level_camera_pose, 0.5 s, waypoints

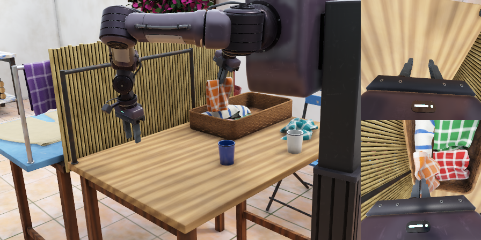R 154 367 1744, -27 91 30, 62 40 -67, 3. L -190 471 1354, 4 99 16, -67 -9 73, 42. Camera 583, -2 29 96, 100 5 0
R538592686473591530562540433003 L453618589504599516433491573042

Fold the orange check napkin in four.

R538592686473592530562540433000 L452618589504599516433491574042
